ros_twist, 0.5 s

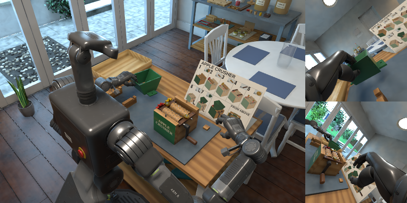R 445 -302 239, 31 56 -76, 37 67 65, 36, tips 15 21 124, 24 73 125, 7 72 125, -10 40 66, -21 39 59. L 472 324 145, 67 -6 -74, -74 8 -67, 0, tips 15 -40 123, 24 -54 125, 6 -53 126, -10 -41 56, -22 -41 51. Base. Camera -295 -637 1035, 53 55 -65, 72 -69 0

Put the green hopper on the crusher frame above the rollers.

right_twist: {linear: {x: 0.000, y: 0.001, z: 0.000}, angular: {x: 0.00, y: 0.00, z: 0.00}}
right_gripper: {position: 0.036}
right_thumb: {thumb_x: 0.000, thumb_y: 0.000, thumb_z: 0.000}
right_index: {index_x: 0.000, index_y: 0.000, index_z: 0.000}
right_middle: {middle_x: 0.000, middle_y: 0.000, middle_z: 0.000}
right_ring: {ring_x: 0.000, ring_y: 0.000, ring_z: 0.000}
right_little: {little_x: 0.000, little_y: 0.000, little_z: 0.000}
left_twist: {linear: {x: -0.005, y: -0.087, z: 0.145}, angular: {x: 0.00, y: 0.00, z: -0.69}}
left_gripper: {position: 0.000}
left_thumb: {thumb_x: 0.000, thumb_y: 0.000, thumb_z: 0.000}
left_index: {index_x: 0.000, index_y: 0.000, index_z: 0.000}
left_middle: {middle_x: 0.000, middle_y: 0.000, middle_z: 0.000}
left_ring: {ring_x: 0.001, ring_y: -0.003, ring_z: -0.002}
left_little: {little_x: 0.000, little_y: 0.000, little_z: 0.000}
cmd_vel: {linear: {x: 0.000, y: 0.000}, angular: {z: 0.000}}
